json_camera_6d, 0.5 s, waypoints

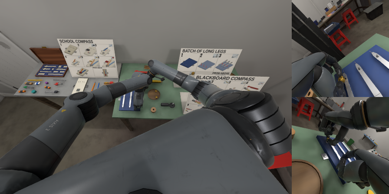R -22 -58 801, -13 54 83, -85 37 -37, 0, tips 35 77 94, 30 110 120, 6 40 65, -13 37 60. L -63 65 730, -1 48 88, 0 -88 48, 2, tips 17 -33 107, 25 -58 109, 6 -44 65, -13 -41 58. Base. Head -24 61. Camera 695, 0 -48 -88
{"right": {"position": [-0.022, -0.058, 0.801], "rotation": [0.511, 0.755, -0.411, -0.850, 0.372, -0.373], "gripper": 0.000, "thumb": [0.035, 0.077, 0.094], "index": [0.030, 0.110, 0.120], "middle": [0.006, 0.040, 0.065], "ring": [-0.013, 0.037, 0.060]}, "left": {"position": [-0.063, 0.065, 0.730], "rotation": [-1.000, -0.006, -0.004, 0.004, -0.879, 0.477], "gripper": 0.002, "thumb": [0.017, -0.033, 0.107], "index": [0.025, -0.058, 0.109], "middle": [0.006, -0.044, 0.065], "ring": [-0.013, -0.041, 0.058]}, "base": [0.000, 0.000, 0.000], "head": [-0.413, 1.073]}

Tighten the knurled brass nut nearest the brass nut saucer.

{"right": {"position": [-0.021, -0.057, 0.803], "rotation": [0.511, 0.755, -0.412, -0.851, 0.378, -0.364], "gripper": 0.000, "thumb": [0.035, 0.077, 0.094], "index": [0.031, 0.106, 0.122], "middle": [0.006, 0.040, 0.065], "ring": [-0.013, 0.037, 0.060]}, "left": {"position": [-0.063, 0.061, 0.733], "rotation": [-0.797, 0.530, -0.290, -0.605, -0.699, 0.382], "gripper": 0.000, "thumb": [0.018, -0.039, 0.105], "index": [0.024, -0.051, 0.106], "middle": [0.006, -0.045, 0.064], "ring": [-0.013, -0.042, 0.056]}, "base": [0.000, 0.000, 0.000], "head": [-0.412, 1.073]}
